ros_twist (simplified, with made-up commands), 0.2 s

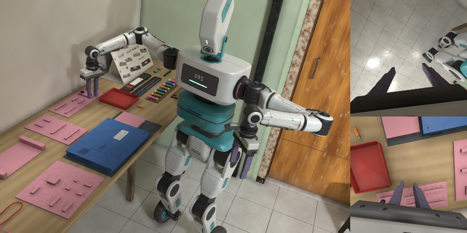R 248 -623 80, 0 1 -100, 100 -8 0, 32. L 304 355 175, 0 -1 -100, -57 -82 1, 94. Base. Camera 1450 816 1094, -70 -50 -51, -63 77 12

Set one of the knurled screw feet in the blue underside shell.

right_twist: {linear: {x: -0.136, y: -0.204, z: 0.001}, angular: {x: -0.02, y: -0.03, z: 0.69}}
right_gripper: {position: 0.032}
left_twist: {linear: {x: 0.000, y: 0.000, z: 0.000}, angular: {x: 0.00, y: 0.00, z: 0.00}}
left_gripper: {position: 0.094}
cmd_vel: {linear: {x: 0.000, y: 0.000}, angular: {z: 0.00}}
